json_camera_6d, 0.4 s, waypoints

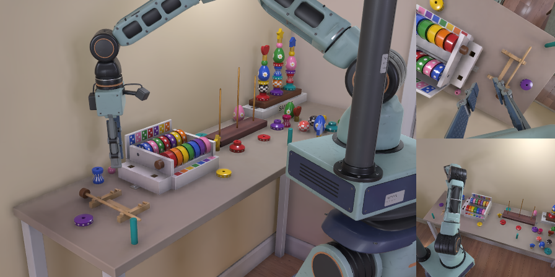R -231 43 1219, 2 92 39, 8 39 -92, 42. Base. Camera 591, 1 -93 -36
{"arm": {"position": [-0.231, 0.043, 1.219], "rotation": [0.997, -0.048, 0.067, 0.081, 0.389, -0.918], "gripper": 0.042}, "base": [0.000, 0.000, 0.000]}

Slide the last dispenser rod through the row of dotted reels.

{"arm": {"position": [-0.281, 0.060, 1.207], "rotation": [0.934, 0.135, -0.330, -0.356, 0.350, -0.867], "gripper": 0.042}, "base": [0.000, 0.000, 0.000]}
